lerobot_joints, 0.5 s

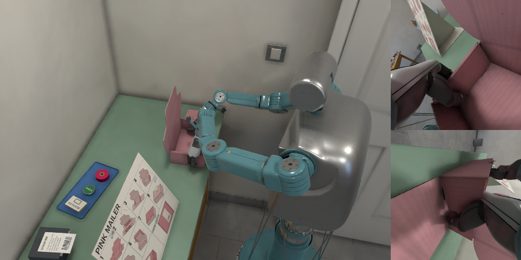R joints 44 26 -34 70 77 -55 -119, 625 -163 840, 74 13 -67, -29 95 -13, 0, tips 15 38 123, 21 50 125, 4 49 124. L joints 78 -6 -90 55 60 -109 156, 502 32 850, 1 -10 -99, 6 -99 10, 15, tips 15 -28 124, 21 -59 124, 4 -58 123. Torso joints 309. Base. Camera 19 1036 2085, 32 -66 -68, -90 -44 1
{"right_j1.pos": 44.4, "right_j2.pos": 25.7, "right_j3.pos": -33.5, "right_j4.pos": 70.4, "right_j5.pos": 76.8, "right_j6.pos": -54.9, "right_j7.pos": -119.1, "right_grip.pos": 0, "right_thumb_x.pos": 15.0, "right_thumb_y.pos": 38.2, "right_thumb_z.pos": 123.3, "right_index_x.pos": 20.9, "right_index_y.pos": 50.2, "right_index_z.pos": 125.3, "right_middle_x.pos": 3.9, "right_middle_y.pos": 48.9, "right_middle_z.pos": 124.4, "left_j1.pos": 77.5, "left_j2.pos": -6.3, "left_j3.pos": -90.2, "left_j4.pos": 55.3, "left_j5.pos": 60.1, "left_j6.pos": -109.0, "left_j7.pos": 155.6, "left_grip.pos": 16, "left_thumb_x.pos": 14.6, "left_thumb_y.pos": -27.9, "left_thumb_z.pos": 123.8, "left_index_x.pos": 21.2, "left_index_y.pos": -58.8, "left_index_z.pos": 124.2, "left_middle_x.pos": 4.4, "left_middle_y.pos": -57.8, "left_middle_z.pos": 122.9, "t1.pos": 309.3, "forward.pos": 0.0, "left.pos": 0.0, "turn_left.pos": 0.0}

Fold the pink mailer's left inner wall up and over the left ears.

{"right_j1.pos": 43.9, "right_j2.pos": 25.3, "right_j3.pos": -33.5, "right_j4.pos": 69.3, "right_j5.pos": 77.0, "right_j6.pos": -54.0, "right_j7.pos": -121.0, "right_grip.pos": 0, "right_thumb_x.pos": 15.4, "right_thumb_y.pos": 76.4, "right_thumb_z.pos": 100.4, "right_index_x.pos": 18.2, "right_index_y.pos": 25.8, "right_index_z.pos": 111.5, "right_middle_x.pos": 4.4, "right_middle_y.pos": 43.8, "right_middle_z.pos": 122.0, "left_j1.pos": 77.6, "left_j2.pos": -6.1, "left_j3.pos": -90.1, "left_j4.pos": 55.2, "left_j5.pos": 60.2, "left_j6.pos": -109.0, "left_j7.pos": 155.3, "left_grip.pos": 0, "left_thumb_x.pos": 17.6, "left_thumb_y.pos": -54.5, "left_thumb_z.pos": 114.9, "left_index_x.pos": 19.8, "left_index_y.pos": -41.3, "left_index_z.pos": 118.4, "left_middle_x.pos": 4.4, "left_middle_y.pos": -51.3, "left_middle_z.pos": 121.8, "t1.pos": 308.9, "forward.pos": 0.0, "left.pos": 0.1, "turn_left.pos": 0.0}
